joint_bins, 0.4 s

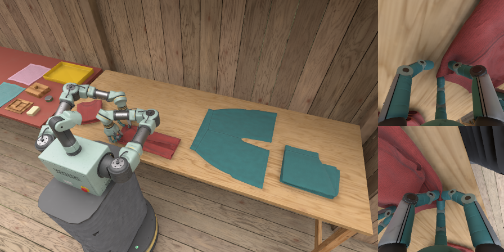R joints 88 1 -90 112 -133 113 135, 353 78 17, 7 0 -100, -50 87 -4, 2, tips 0 -11 144, 7 4 142, -7 4 142. L joints 101 22 -108 97 -107 90 -74, 494 78 20, -2 0 -100, -50 -87 1, 34, tips 0 25 147, 22 -13 146, -21 -13 147. Torso joints 243. Base. Camera -393 -761 1226, 62 26 -74, 36 -93 -3

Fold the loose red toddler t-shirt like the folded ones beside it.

128 128 128 128 128 128 128 32 128 128 128 128 128 128 128 128 128 126 128 127 127 127 127 128 61 128 128 128 128 128 128 128 128 128 128 128 128 128
